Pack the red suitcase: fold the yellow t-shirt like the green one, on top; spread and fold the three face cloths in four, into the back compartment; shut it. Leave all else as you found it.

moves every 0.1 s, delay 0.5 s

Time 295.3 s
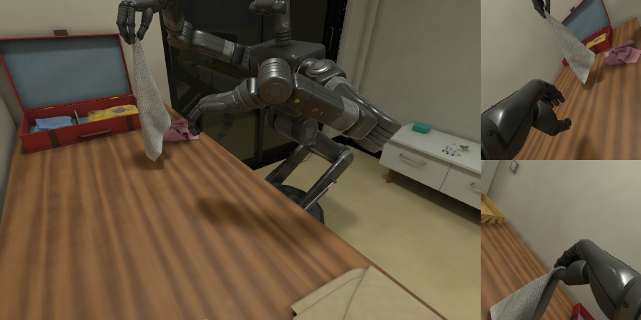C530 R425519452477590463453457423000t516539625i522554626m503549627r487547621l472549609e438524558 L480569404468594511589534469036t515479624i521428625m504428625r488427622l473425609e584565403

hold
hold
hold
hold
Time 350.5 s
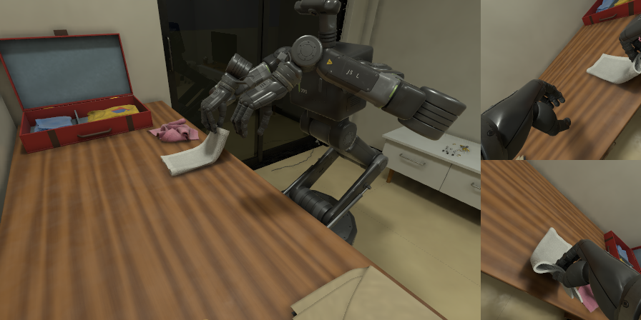C530 R478592462498600499416498446001t516536626i523552626m504552626r488547622l472549610e481585540 L507569407490600498597510520034t515478624i521429626m504429625r487428622l472426609e605550388

B550500501
B543500501
B533501501
B517501501
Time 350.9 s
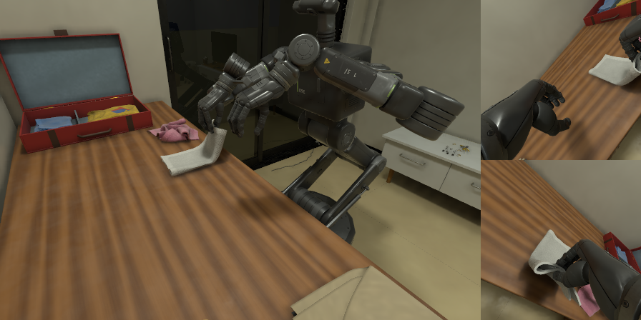C530 R474591459497600499416497446001t516536626i523552626m504552626r488547622l472549610e476585537 L503568404490599497597511520034t515478624i521429626m504429625r487428622l472426609e600550385

R503497503
hold
hold
hold
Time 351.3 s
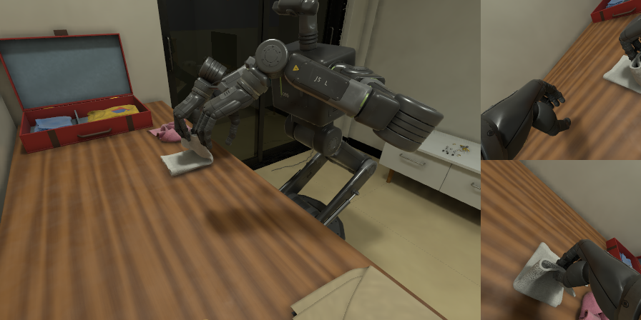C530 R456592447499600499416498446001t516536626i523552626m504552626r488547622l472549610e459585526 L485569392491600498597510520034t515478624i521429626m504429625r487428622l472426609e584550374

hold
hold
hold
hold
